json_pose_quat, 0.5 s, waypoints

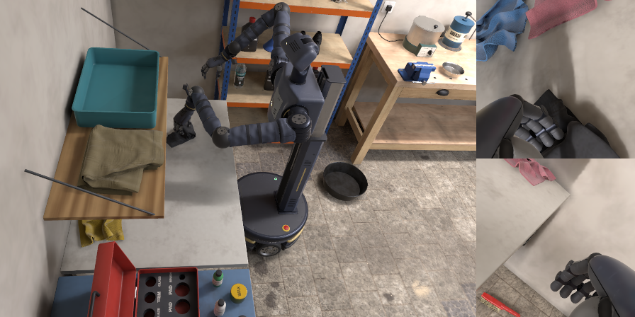R 395 -441 895, 9 1 -100, 99 10 9, 55, tips 15 12 124, 21 82 125, 4 82 125, -13 82 122, -27 84 109. L 552 -56 852, -22 -10 -97, -87 -42 24, 34, tips 15 -22 124, 21 -72 125, 4 -71 125, -13 -72 122, -28 -74 109. Base. Camera 598 1382 2204, -17 -66 -73, -99 10 13
{"right": {"position": [0.395, -0.441, 0.895], "rotation": [0.029, 0.670, 0.741, 0.033], "gripper": 0.055, "thumb": [0.015, 0.012, 0.124], "index": [0.021, 0.082, 0.125], "middle": [0.004, 0.082, 0.125], "ring": [-0.013, 0.082, 0.122], "little": [-0.027, 0.084, 0.109]}, "left": {"position": [0.552, -0.056, 0.852], "rotation": [0.103, 0.841, -0.528, -0.068], "gripper": 0.034, "thumb": [0.015, -0.022, 0.124], "index": [0.021, -0.072, 0.125], "middle": [0.004, -0.071, 0.125], "ring": [-0.013, -0.072, 0.122], "little": [-0.028, -0.074, 0.109]}, "base": [0.000, 0.000, 0.000]}

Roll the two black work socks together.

{"right": {"index": [0.021, 0.082, 0.126]}, "left": {"position": [0.550, -0.056, 0.881], "rotation": [0.035, 0.841, -0.539, -0.019], "index": [0.021, -0.072, 0.126], "middle": [0.004, -0.072, 0.125]}}
